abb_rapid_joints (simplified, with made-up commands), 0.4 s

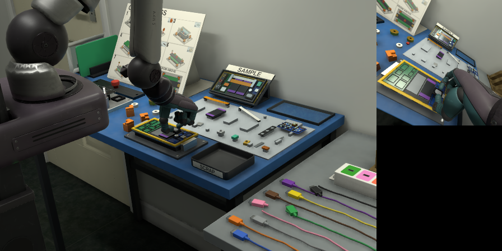R joints 8 51 5 137 -13 -43 3, 392 40 41, -2 12 -99, 100 9 -1, 5, tips 18 32 107, 18 60 109, 7 45 63, -10 42 56, -22 42 51. Torso joints 761. Base. Camera -308 -952 617, 54 73 -42, 78 -63 -8
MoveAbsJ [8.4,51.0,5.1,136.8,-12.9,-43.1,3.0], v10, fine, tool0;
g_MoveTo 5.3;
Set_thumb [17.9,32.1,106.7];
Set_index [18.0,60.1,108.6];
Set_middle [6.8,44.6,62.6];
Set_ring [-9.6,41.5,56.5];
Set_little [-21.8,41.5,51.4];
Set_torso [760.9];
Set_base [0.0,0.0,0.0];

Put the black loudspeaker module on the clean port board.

MoveAbsJ [7.0,54.1,2.6,138.3,-11.0,-47.8,-0.1], v80, fine, tool0;
g_MoveTo 0.0;
Set_thumb [17.5,36.9,104.4];
Set_index [19.0,54.3,106.3];
Set_middle [6.8,44.1,62.8];
Set_ring [-10.1,42.5,56.0];
Set_little [-21.2,40.8,51.5];
Set_base [0.0,0.1,0.0];
